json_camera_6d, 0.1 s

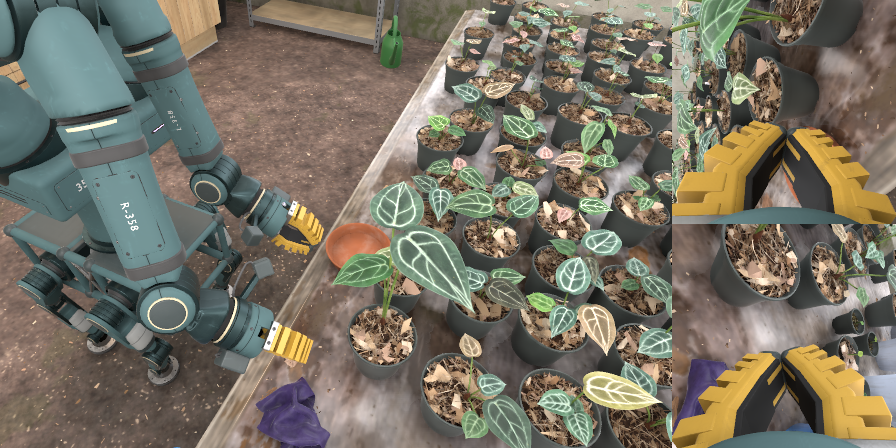R -56 182 594, 77 46 44, 55 -15 -82, 0. L -44 29 738, 80 53 27, -57 57 59, 0. Camera 1305, 3 -69 -72
{"right": {"position": [-0.056, 0.182, 0.594], "rotation": [0.313, -0.875, 0.369, 0.554, -0.147, -0.820], "gripper": 0.000}, "left": {"position": [-0.044, 0.029, 0.738], "rotation": [-0.161, 0.631, -0.759, -0.572, 0.567, 0.592], "gripper": 0.000}}

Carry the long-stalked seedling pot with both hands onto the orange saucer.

{"right": {"position": [-0.044, 0.196, 0.594], "rotation": [0.140, -0.883, 0.448, 0.533, -0.314, -0.786], "gripper": 0.001}, "left": {"position": [-0.046, 0.057, 0.735], "rotation": [-0.188, 0.558, -0.808, -0.499, 0.655, 0.568], "gripper": 0.000}}
